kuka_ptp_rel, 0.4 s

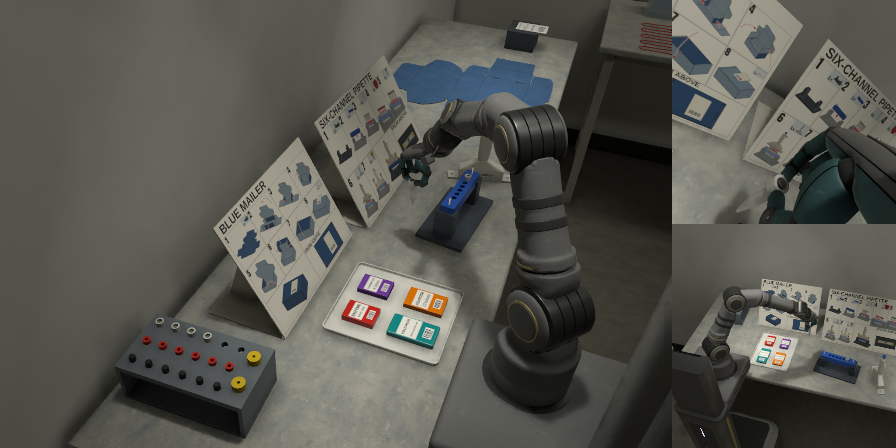R joints 40 23 -17 99 38 35 -54, 386 -365 198, -7 4 -100, 89 -46 -8, 4, tips 15 27 90, 15 50 92, 5 38 53. Torso joints 573. Base. Camera 104 736 991, 30 -72 -63, -92 -40 2

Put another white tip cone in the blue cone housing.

PTP_REL {A1 13.93, A2 12.52, A3 2.52, A4 -17.75, A5 6.86, A6 9.64, A7 -12.44}
GRIP(0.0)
SET_thumb({thumb_x -0.9, thumb_y -0.7, thumb_z 0.2})
SET_index({index_x -0.1, index_y -0.9, index_z -0.6})
